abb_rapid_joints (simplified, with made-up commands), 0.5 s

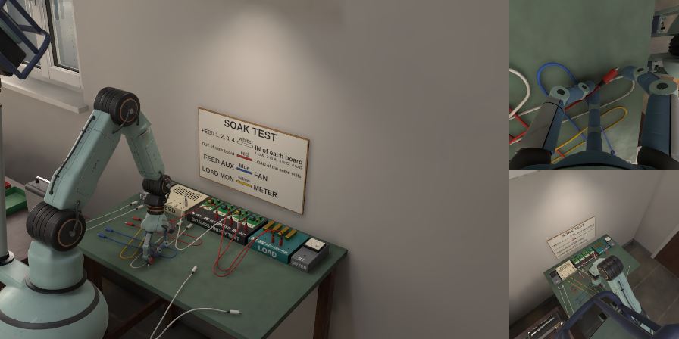R joints -1 28 125 -10 32 -131, 314 -13 23, -23 -9 -97, -76 64 12, 31, tips 0 -7 146, 47 27 146, -7 5 146. Torso joints 262. Base. Camera -759 -1156 1131, 74 50 -45, 58 -82 3
MoveAbsJ [-1.4,28.3,124.7,-9.6,32.1,-130.6], v10, fine, tool0;
g_MoveTo 30.7;
Set_thumb [0.0,-7.5,146.3];
Set_index [47.3,26.9,146.4];
Set_middle [-6.8,4.6,146.2];
Set_torso [261.6];
Set_base [0.0,0.0,0.0];

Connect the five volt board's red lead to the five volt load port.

MoveAbsJ [-4.7,38.6,108.2,-11.8,58.5,-126.7], v150, fine, tool0;
g_MoveTo 28.2;
Set_thumb [0.0,-6.0,145.6];
Set_index [47.3,26.7,146.5];
Set_middle [-5.1,3.0,145.3];
Set_base [-0.1,-0.1,0.0];
